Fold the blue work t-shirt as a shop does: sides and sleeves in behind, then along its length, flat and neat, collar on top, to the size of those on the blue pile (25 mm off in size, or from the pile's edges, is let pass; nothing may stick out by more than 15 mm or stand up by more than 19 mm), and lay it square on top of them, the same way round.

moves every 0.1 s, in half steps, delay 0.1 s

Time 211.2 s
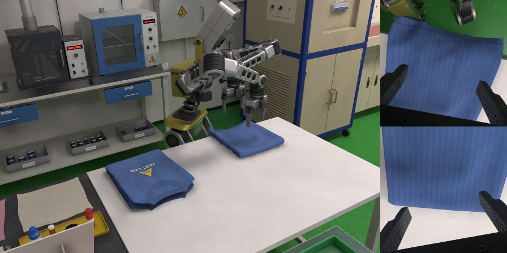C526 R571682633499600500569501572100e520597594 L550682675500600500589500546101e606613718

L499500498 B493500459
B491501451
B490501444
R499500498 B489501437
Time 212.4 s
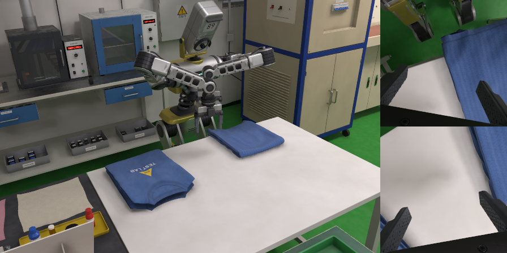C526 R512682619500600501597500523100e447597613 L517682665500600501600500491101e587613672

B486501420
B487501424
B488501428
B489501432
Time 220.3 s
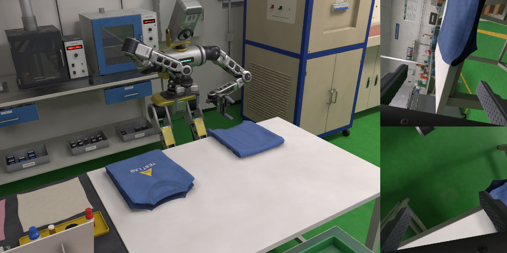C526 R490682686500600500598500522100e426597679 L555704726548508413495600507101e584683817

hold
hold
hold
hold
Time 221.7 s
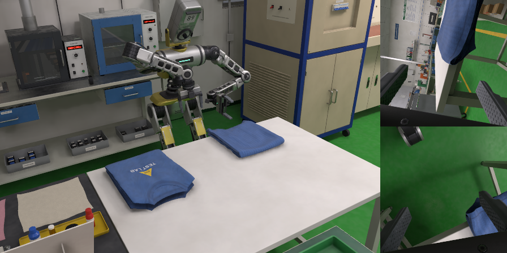C526 R499688694514598513593483532100e428604677 L555704726548509413496600508101e583683819

R570526563523482462500e514552477
R575520569526482458500e517558478
R579512571525484454500e515566479
R582504571525488449500e513574480
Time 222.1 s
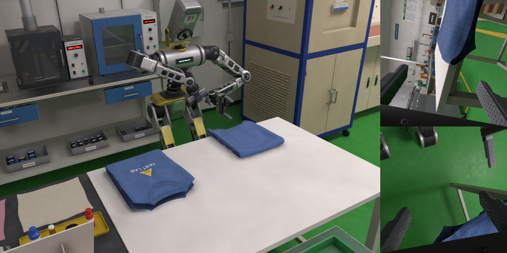C526 R512693706533589530582457537100e431612674 L555704727548509413496600508101e583683819

R582494571526492444500e514580484
R581484565527498441500e509582488
R577474556526506439500
R571464543523514439500
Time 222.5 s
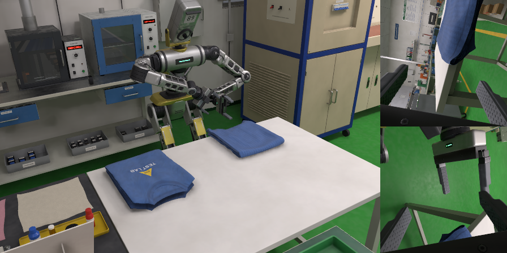C526 R529692721561563548556423530100e434629670 L555705727548509413496600508101e583683819

R564460526521520440500
R557458509518528442500e497600511
R546460490518538446500e497596518
R533466473517546452500e492596526
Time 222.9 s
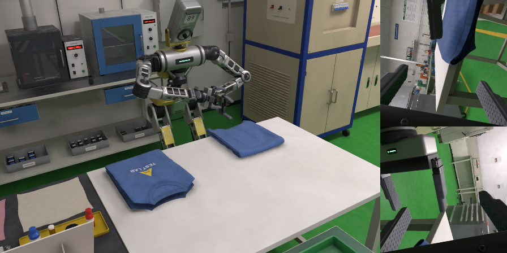C526 R543684728586522545520403510100e435649671 L555704727548509413496600508101e583683819

R519476455514552458500e488596533
R505488443512556467500e487592539
R490500435512560474500e484586543
R476514430510564482500e483580548
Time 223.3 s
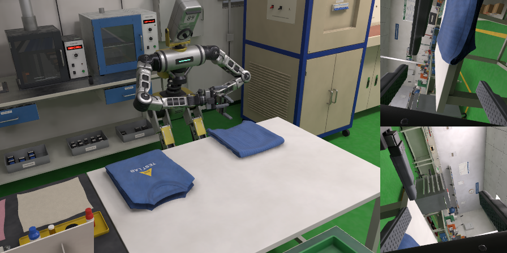C526 R548679719599490511491400497100e433669678 L555704727548509413496600508101e583683819

R463528429508564490500e482574551
R453540432508562497500e481566552
R443546439509560504500e479560553
R434552447510558508500e479552553
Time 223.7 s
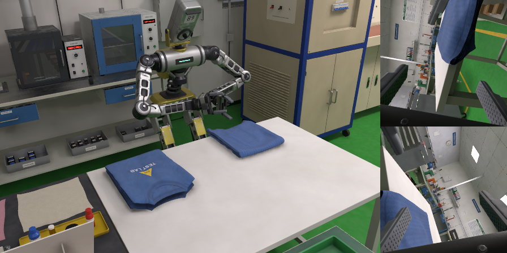C526 R541684705592483465481402498100e428684688 L555704727548509413496600508101e583683819

R430556456508554514500e481546552
R431556465508550516500e481538549
R432552474508544516500e484532546
R437548482508538516500e485528540
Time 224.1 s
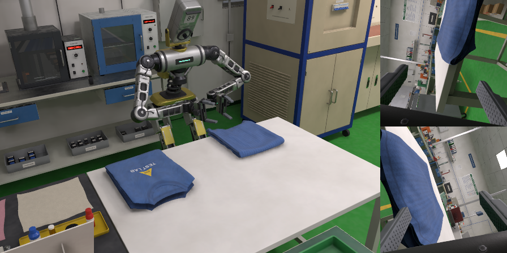C526 R527696694572494431490401498100e424694699 L555704727548509413496600508101e583683819

R444542490508532516500e487522536
R452534495506526513500e488516531
R463526497505520511500e490512522
R473518498503512508500
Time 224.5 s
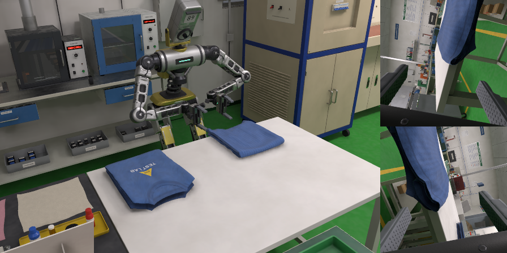C526 R515705692554505416501400494100e420698706 L555704727548509413496600508101e583683819

R486508500502506503500
R494504499501504502500
R500500500
hold
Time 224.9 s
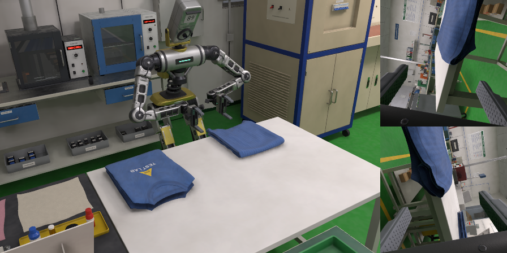C526 R511707691548509413504400492100e419700708 L555704727548509413496600508101e583683819

hold
R502502499496498498480 L503506493496500498480
R502506496492498495500 L508514486493500497500
R503508493491500496500 L509518480491500496500
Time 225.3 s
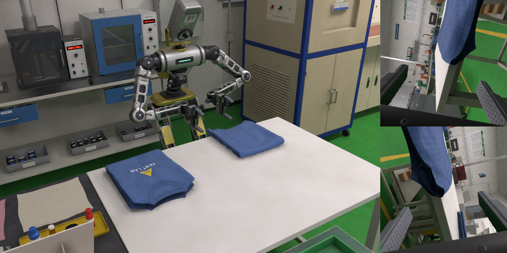C526 R511707691548507413503400494080e419700708 L555705726548507413497600506082e582684818

R505506492490500495500 L509516480490500495500
R506506491490500495500 L510518478489500493500
R505508490489500493500 L512518474489500493500
R508508486486500492500 L513520471487500494500
